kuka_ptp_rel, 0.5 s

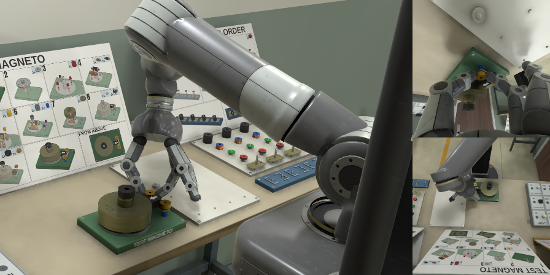R joints -24 67 -56 88 27 104 62, 572 -45 48, -31 31 -90, -80 -60 7, 19, tips 0 -23 176, 30 95 176, 0 19 177, -30 105 172. Torso joints 788. Camera -413 871 778, 62 -67 -40, -70 -71 11

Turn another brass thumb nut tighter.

PTP_REL {A1 0.06, A2 0.06, A3 0.03, A4 -0.11, A5 -0.02, A6 0.05, A7 0.01}
GRIP(27.7)
SET_thumb({thumb_x 0.0, thumb_y -9.0, thumb_z 1.9})
SET_index({index_x 0.0, index_y 6.5, index_z -3.1})
SET_middle({middle_x 0.0, middle_y 10.2, middle_z 2.5})
SET_ring({ring_x 0.0, ring_y 3.9, ring_z -2.4})
